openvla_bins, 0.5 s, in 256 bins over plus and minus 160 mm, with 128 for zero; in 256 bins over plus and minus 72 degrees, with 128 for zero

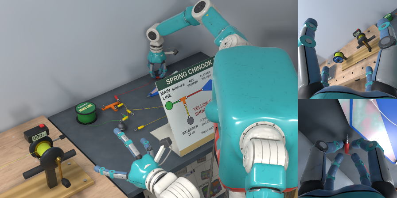R 39 -117 2320, 3 84 54, -60 45 -66, 27, tips 0 -20 123, 20 0 123, 0 20 123, -20 0 123. L -68 141 1247, -64 -37 68, 76 -42 49, 126, tips 0 73 123, 73 0 123, 0 -73 123, -73 0 123. Base. Camera 1258, -3 -82 -57

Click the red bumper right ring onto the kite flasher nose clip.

128 134 132 128 128 128 54 128 128 128 128 128 128 128 128 128 128 128 128 128 128 128 128 128 128 255 128 128 128 128 128 128 128 128 128 128 128 128 128 128 128
